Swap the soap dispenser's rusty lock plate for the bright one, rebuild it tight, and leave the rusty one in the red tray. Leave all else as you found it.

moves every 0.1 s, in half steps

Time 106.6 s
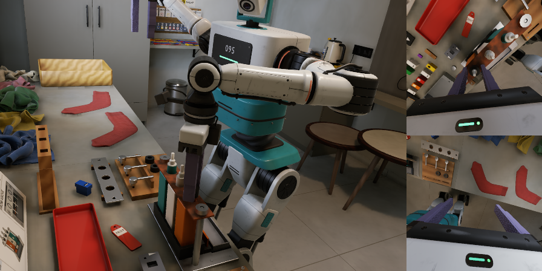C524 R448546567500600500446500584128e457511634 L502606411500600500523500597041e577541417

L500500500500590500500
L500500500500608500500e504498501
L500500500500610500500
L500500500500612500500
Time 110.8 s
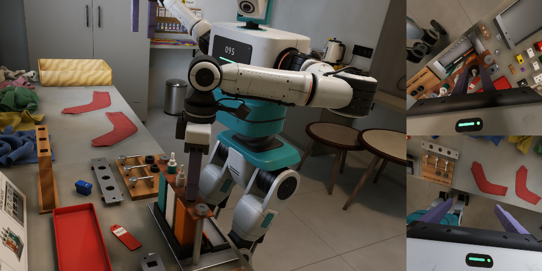C524 R448546567500600500446500584128e457511634 L502606411501600500507500400031e577543417

L498500500500388502500e502492500
L500500500500388502500
L500500500500388502500
L498500500502388502500
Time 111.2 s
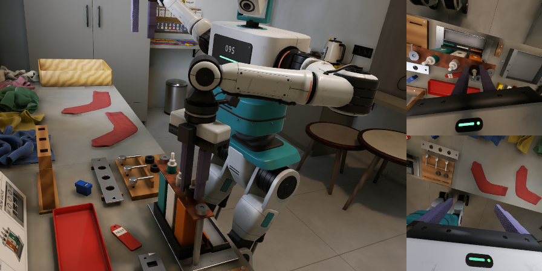C524 R448546567500600500446500584128e457511634 L502606411501600500580499440031e577542417

L498500500502388502500
L498500500500388502500
L498500500500390502500e502496500
L498500500500390502500
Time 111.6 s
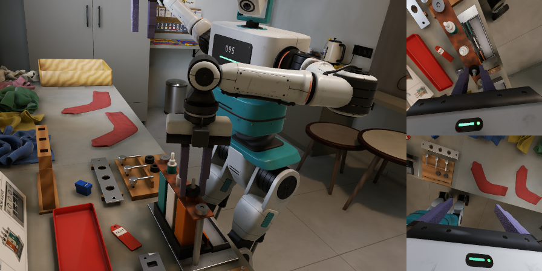C524 R448546567500600500446500584128e457511634 L502606411501600500598499521031e577542417

L498500500500388502500
L498500500500388502500
L498500500500388502500e506494501
L498500498498396502500
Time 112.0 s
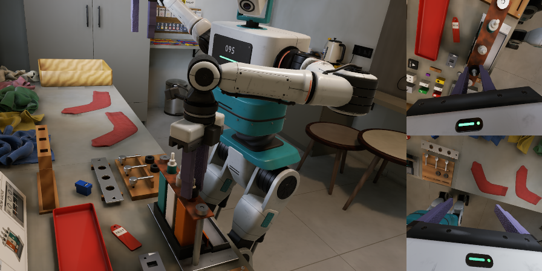C524 R448546567500600500446500584128e457511634 L502606411501600501557499582031e577541417

L498500498498436502500
L500500500500478502500
hold
hold
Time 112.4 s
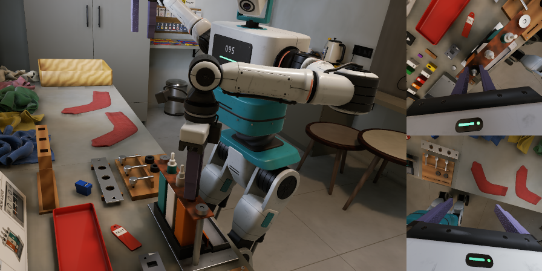C524 R448546567500600500446500584128e457511634 L502606411500600500521500598031e577541417

L500500500500500500510
hold
hold
hold
hold
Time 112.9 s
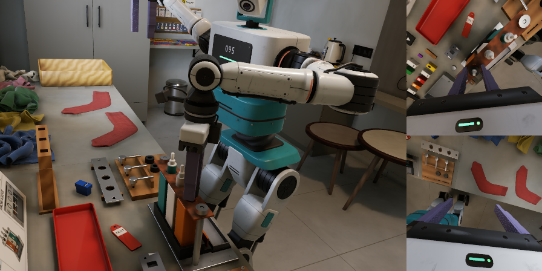C524 R448546567500600500446500584128e457511634 L502606411500600500521500598041e577541417

hold
L500500500498508500500
L500500500498548500500
L500500500500590500500
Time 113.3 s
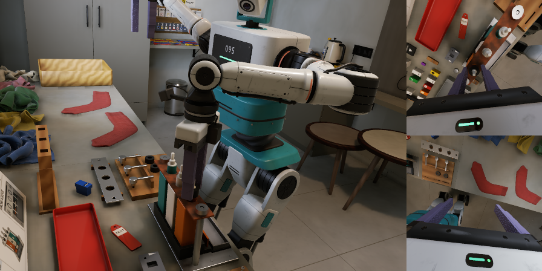C524 R448546567500600500446500584128e457511634 L502605411500600500546500589041e577541417

L500500498500608500500
L500500498500610500500e502498500
L500500500500612500500
L498498500498612500500
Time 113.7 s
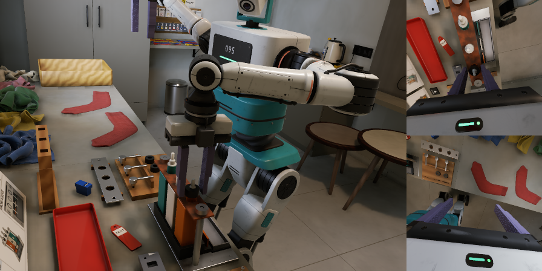C524 R448546567500600500446500584128e457511634 L502606411500600500597500524041e577541417

L500500500498612500500
L500500500500612500500
L500500500500610500500e500500500
L500500500500610500500
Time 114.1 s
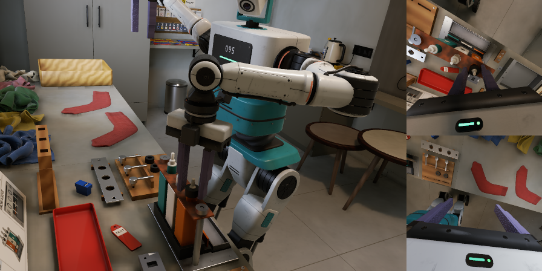C524 R448546567500600500446500584128e457511634 L502605411500600500582500443041e577542417

L500500500498612500500
L500502500498612500500
L500500500500612500500e502498500
L500500500500612500500
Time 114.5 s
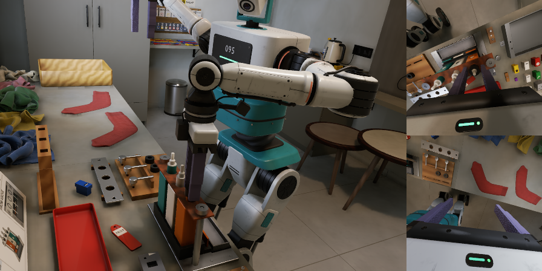C524 R448546567500600500446500584128e457511634 L502606411500600500510500401041e577542417

L500500500500612500500
L500500500500612498500
L500500500500610500500
L500500500500610500500e502498500
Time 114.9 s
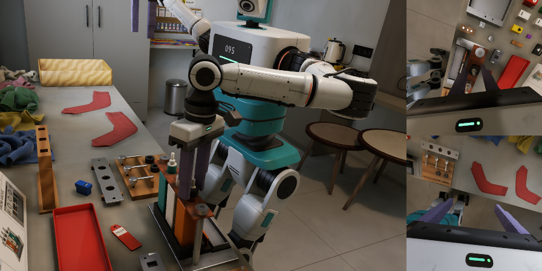C524 R448546567500600500446500584128e457511634 L502606411500600500432500427041e577543417

L500500500498612500500
L500500500498612500500
L500500500500612498500
L500500500500604498500
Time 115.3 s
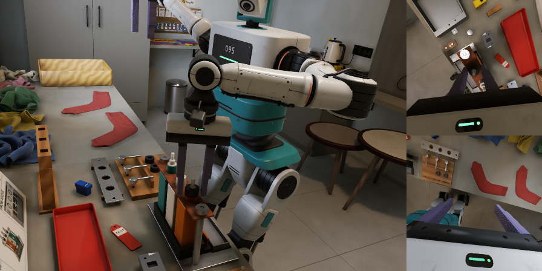C524 R448546567500600500446500584128e457511634 L502605411500600500400500503041e577543417

L500500500500564500500e504496501
hold
L500500500500502500500
hold
L500500500500500500460
hold
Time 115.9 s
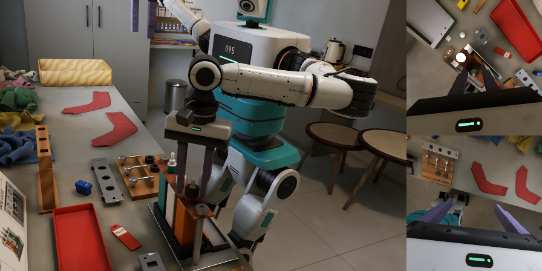C524 R448546567500600500446500584128e457511634 L502606411500600500402500522041e577543417

hold
hold
hold
hold
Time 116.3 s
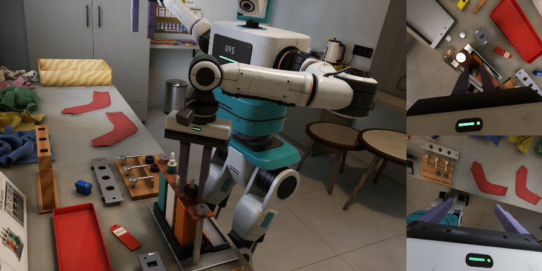C524 R448546567500600500446500584128e457511634 L502606411500600500402500522031e577543417

L500500500500492500500
L500500500500452500500
L500500500500410500500
L500500500500392500500
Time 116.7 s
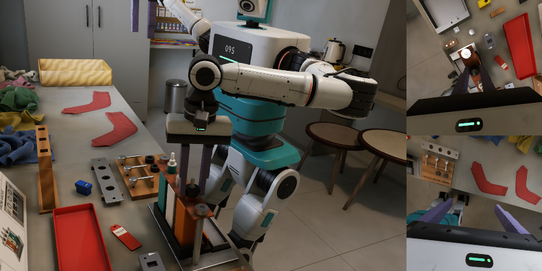C524 R448546567500600500446500584128e457511634 L502605411500600500403500476031e577543417

L500500500500390500500
L500500500500388500500e502494500
L500500500500388500500
L500500500500388502500
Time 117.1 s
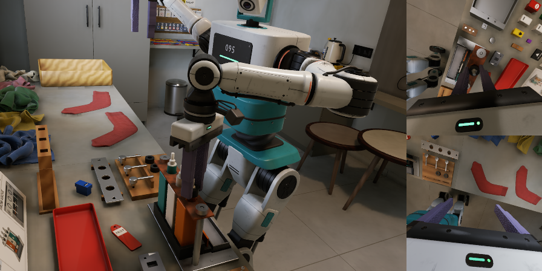C524 R448546567500600500446500584128e457510634 L502605411501600500446500416031e577542417

L500500500500388502500
L498500500502388502500e504496501
L498500500502388502500
L498500500500390502500
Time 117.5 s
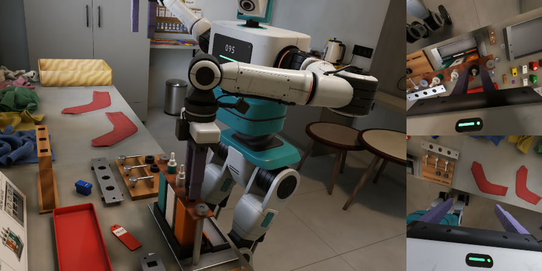C524 R448546567500600500446500584128e457510634 L502605411501600500528500404031e577542417

L498500500500390502500
L500500500502388502500e504496501
L500500500502388502500
L498500502500388502500
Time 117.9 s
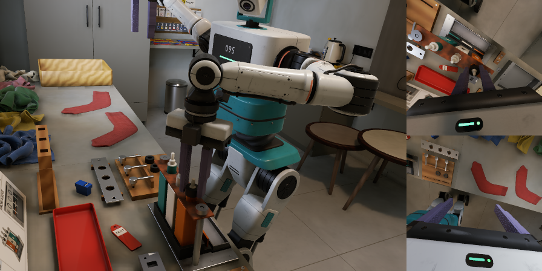C524 R448546567500600500446500584128e457511634 L502605411501600500595499468031e577542417

L498500502500388502500
L498500500502388502500e504496501
L498500500502388502500
L498500500500388502500
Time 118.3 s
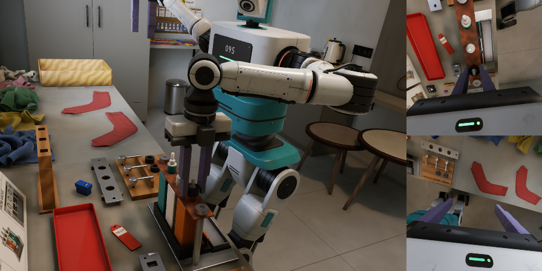C524 R448546567500600500446500584128e457511634 L502605411501600500586499551031e577541417

L498500500500388502500
L498500498500388502500e504494501
L498500498500396502500
L498500500498436502500
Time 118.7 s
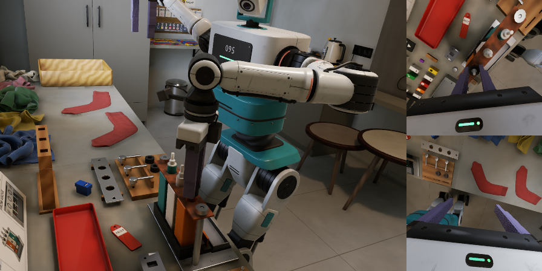C524 R448546567500600500446500584128e457511634 L502605411500600501525499597031e577540417

L500500500
hold
L500500498500500500500
hold
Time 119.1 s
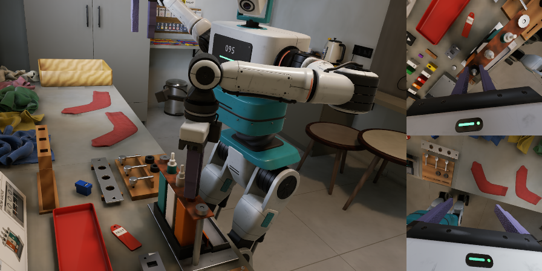C524 R448546567500600500446500584128e457511634 L502605411500600501522499598030e577540417

hold
L500500500498500500510
hold
hold
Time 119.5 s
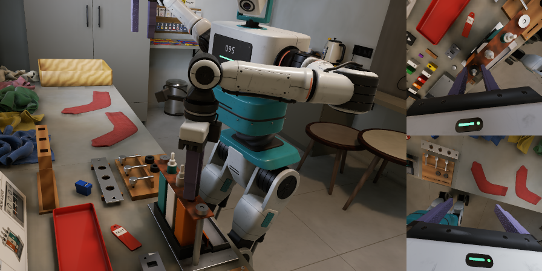C524 R448546567500600500446500584128e457511634 L502605411500600500522500598040e577540417

hold
L500500500500508500500
L500500500500548500500
L500500500500590500500
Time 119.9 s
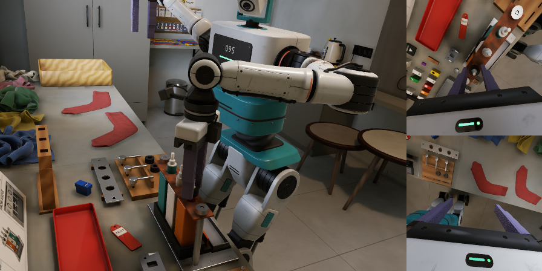C524 R448546567500600500446500584128e457511634 L502605411500600500546500589040e577541417

L500500500500608500500
L500500500500610500500
L500500500500610500500e502498500
L500500500500612500500
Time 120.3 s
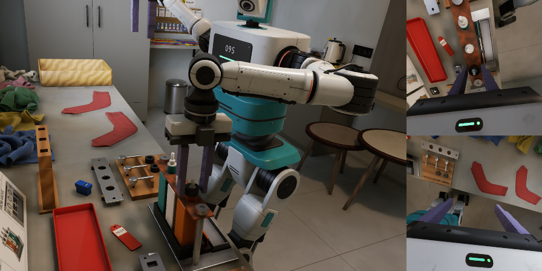C524 R448546567500600500446500584128e457511634 L502605411500600500597500525040e577541417

L500500500500612500500
L500500500498612500500
L500500500498612500500
L500500500500610500500e502500500
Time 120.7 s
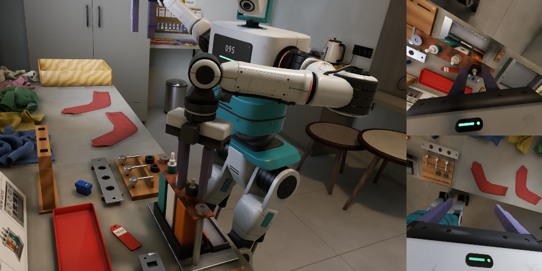C524 R448546567500600500446500584128e457511634 L502605411500600500587500452040e577542417

L500500500500610500500
L500500500500612500500
L500500500500612500500
L500500498500612500500e502498500
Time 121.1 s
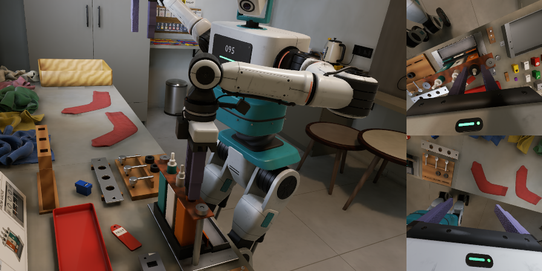C524 R448546567500600500446500584128e457511634 L502605411500600500510500401040e577543417

L500500498500612500500
L500500500498610500500
L500502500498610500500
L500500500500612500500
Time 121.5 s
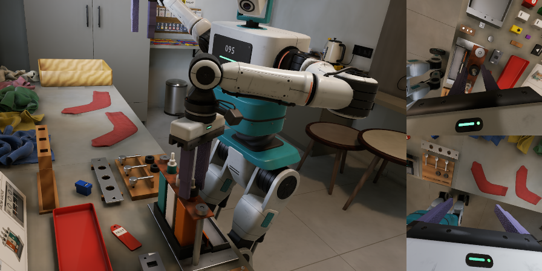C524 R448546567500600500446500584128e457511634 L502605411500600500432500427040e577543417

L500500500500612498500e502498500
L500500500500612498500
L500500502500612500500
L500500502500604500500
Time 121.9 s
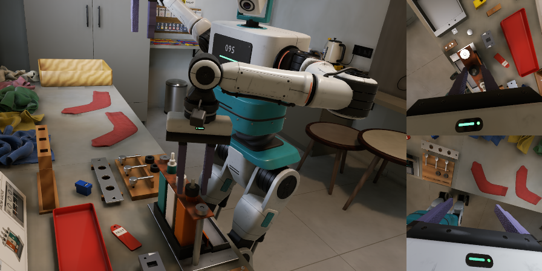C524 R448546567500600500446500584128e457510634 L502605411500600500400500503040e577543417

L500500500500564500500
hold
L500500500500502500500
hold
L500500500500500500460
hold
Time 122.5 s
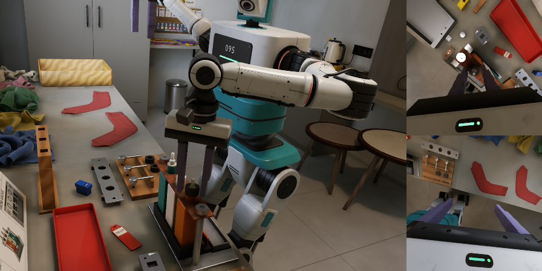C524 R448546567500600500446500584128e457510634 L502605411500600500402500522040e577543417

hold
hold
L500500500500492500500
L500500500500452500500e502494500
